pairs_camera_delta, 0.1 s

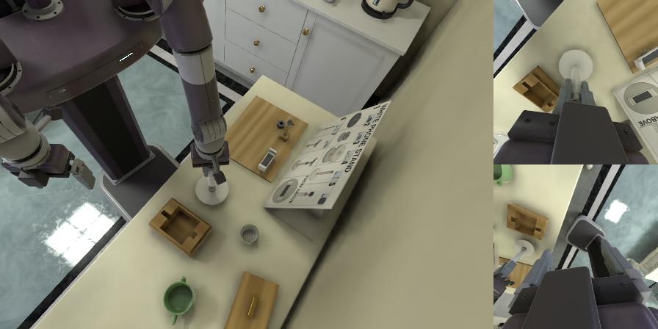R -396 37 615, -9 45 89, -100 -3 -8, 94. L -103 17 818, -9 45 89, 99 -8 15, 19. Base. Camera 1694, 9 -45 -89

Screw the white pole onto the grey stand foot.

R: position x=+0 y=+0 z=+0 rotation rx=+0.0 ry=-0.1 rz=+0.0 | L: position x=+1 y=+6 z=+1 rotation rx=-0.2 ry=+0.0 rz=+0.0 grip=-19 | base forward=+0 left=+0 turn_left=+0.0
